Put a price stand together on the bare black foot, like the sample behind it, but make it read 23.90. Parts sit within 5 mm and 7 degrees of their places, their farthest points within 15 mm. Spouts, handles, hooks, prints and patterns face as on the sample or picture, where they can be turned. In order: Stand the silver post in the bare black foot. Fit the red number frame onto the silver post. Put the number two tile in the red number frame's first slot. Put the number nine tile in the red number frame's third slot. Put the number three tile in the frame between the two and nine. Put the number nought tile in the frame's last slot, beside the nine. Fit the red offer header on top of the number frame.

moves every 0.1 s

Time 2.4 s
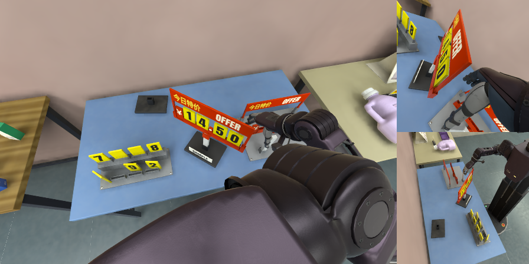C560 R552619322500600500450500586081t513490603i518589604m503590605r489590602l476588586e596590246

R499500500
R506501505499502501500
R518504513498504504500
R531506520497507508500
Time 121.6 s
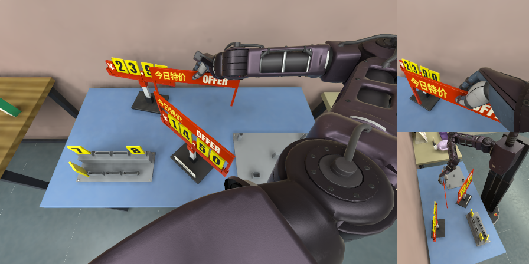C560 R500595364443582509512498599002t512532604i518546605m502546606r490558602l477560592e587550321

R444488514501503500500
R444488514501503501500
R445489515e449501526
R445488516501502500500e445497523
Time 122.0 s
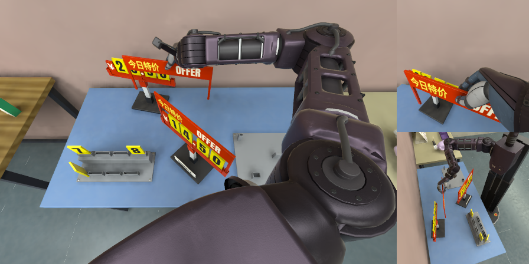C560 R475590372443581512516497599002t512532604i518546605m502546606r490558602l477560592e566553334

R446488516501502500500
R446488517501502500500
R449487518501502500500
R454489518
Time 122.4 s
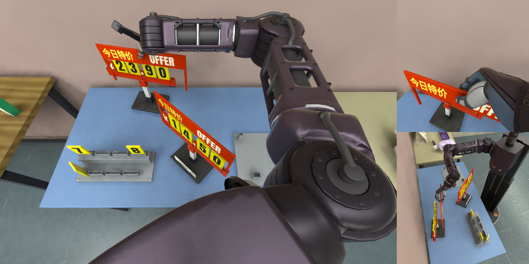C560 R453585379444582514519496598002t512532604i518546605m502546606r490558602l477560592e543551340

R460490517501502500500
R468492516e464493500
R475493514
R483495512
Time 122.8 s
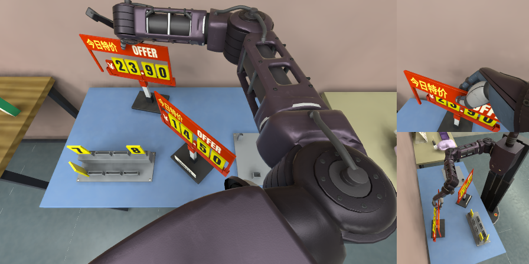C560 R441582386444582515520496598002t512532604i518546605m502546606r490558602l477560592e528549340

R488496509
R494497505
hold
R500499499
hold
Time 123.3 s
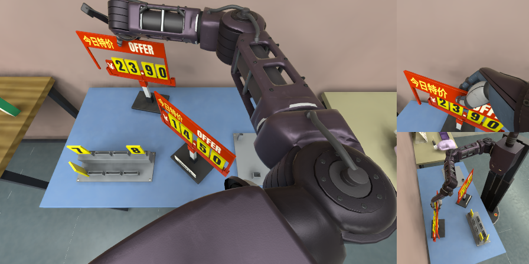C560 R438581388444581515520496598002t512532604i518546605m502546606r490558602l477560592e524549340

hold
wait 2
R500499497
hold
hold
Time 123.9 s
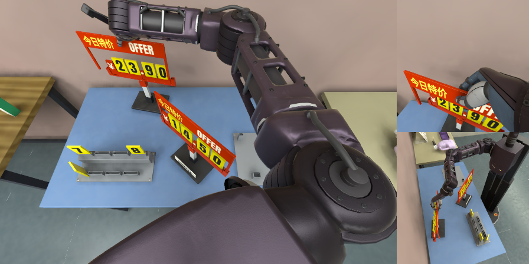C560 R438581388444581515520496598002t512532604i518546605m502546606r490558602l477560592e524549340

hold
R501500507500501500500
R503501515500502499500
R504503518499502499500
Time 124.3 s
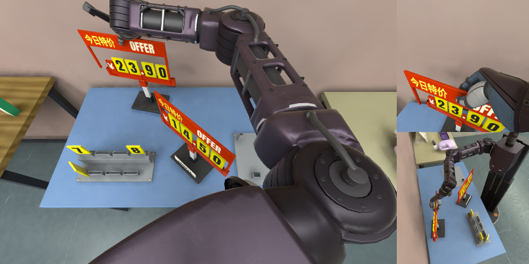C560 R439582391445582516521496598002t512532604i518546605m502546606r490558602l477560592e523549340

R504504516499502499500
R502505510500501499500
R501505505
R500503501
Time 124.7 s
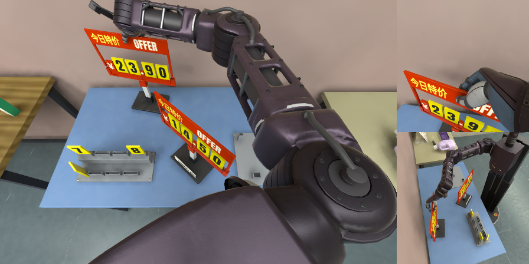C560 R440584396446583516523496597002t512532604i518546605m502546606r490558602l477560592e521550339

hold
hold
hold
hold
R500501499
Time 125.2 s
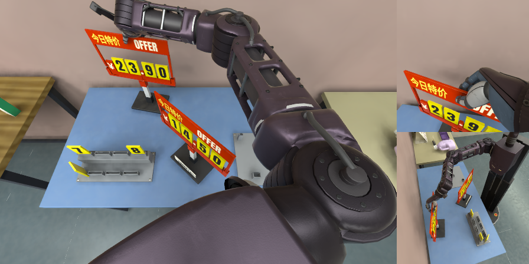C560 R440585396446583516523496597002t512532604i518546605m502546606r490558602l477560592e521550339

R500503499500500499500
R500504500
R499505499
R499505499
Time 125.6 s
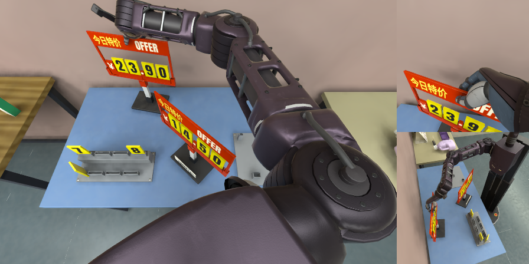C560 R440586397447583516523496597002t512532604i518546605m502546606r490558602l477560592e521551339

R499505498
R500504498
R500505498
R500505499
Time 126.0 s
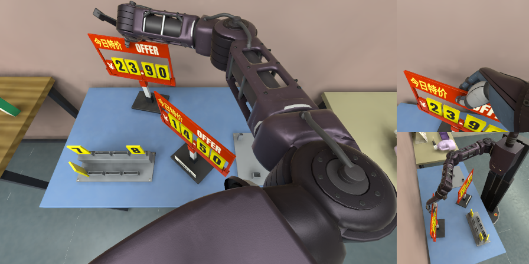C560 R440589397447583516523496597002t512532604i518546605m502546606r490558602l477560592e521552339

R500505499
R500505499500499500500
R500505499
R500505499
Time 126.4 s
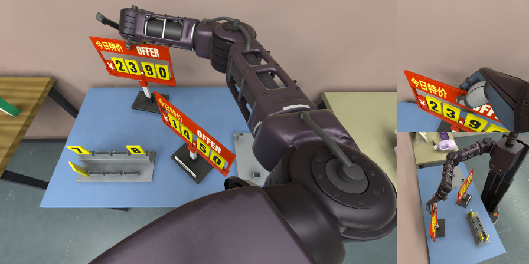C560 R440591397446583515522496598002t512532604i518546605m502546606r490558602l477560592e521554339

R499505499
R499505499
R500504498499499500500
R500503498
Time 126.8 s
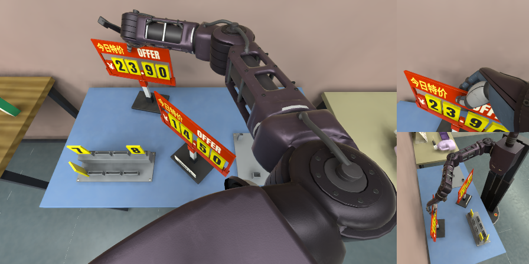C560 R440594397446583514521497598002t512532604i518546605m502546606r490558602l477560592e521555338

hold
hold
hold
hold
hold
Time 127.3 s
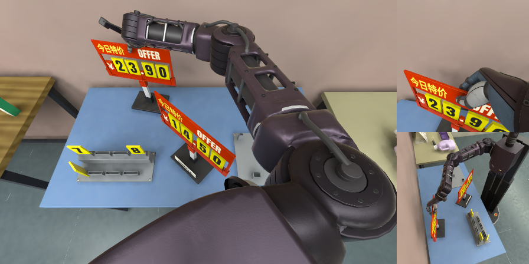C560 R440594397446583514521497598002t512532604i518546605m502546606r490558602l477560592e521555338

Rt496486499i500508500m500509499
Rt497483498i499508500
Rt498482498i498508500m500509499
Rt498489499i499509499m500511500
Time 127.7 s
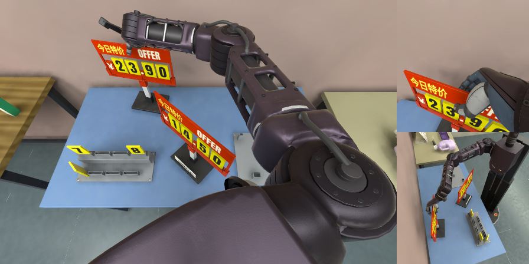C560 R440594397446583514521497598026t509516603i517554605m502555604r490558602l477560592e521555338

Rt499499501i501507500m501507501
Rt499504501m501503501
Rt500505501
hold
